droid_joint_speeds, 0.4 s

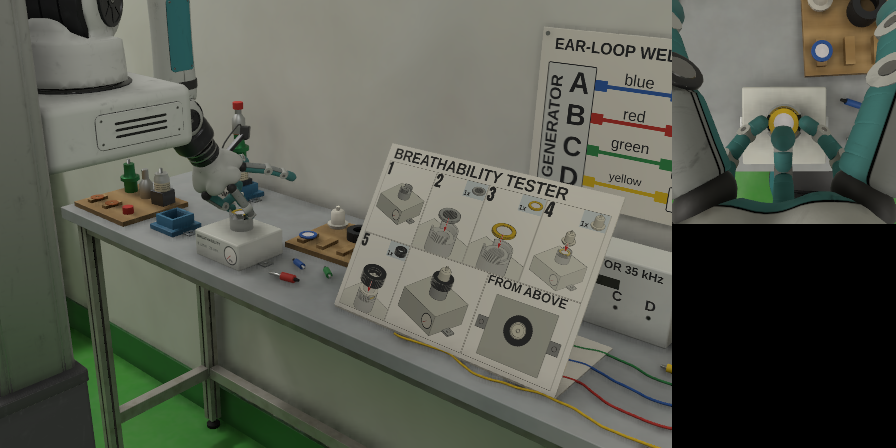R joints -35 55 124 -146 33 -38, 496 215 96, 56 2 -83, -65 -61 -45, 95, tips 0 -119 127, 110 -36 130, 17 21 144, 12 -18 94, -26 -10 145. Torso joints 871. Camera -411 -922 624, 67 65 -36, 70 -72 0

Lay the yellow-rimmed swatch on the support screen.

[0.00, 0.00, 0.00, 0.00, 0.00, 0.00, 0.37, 0.000, 0.000, 0.000, 0.000, 0.000, 0.000, 0.004, 0.011, 0.001, 0.000, 0.000, 0.000, -0.009, -0.002, 0.000, 0.000]
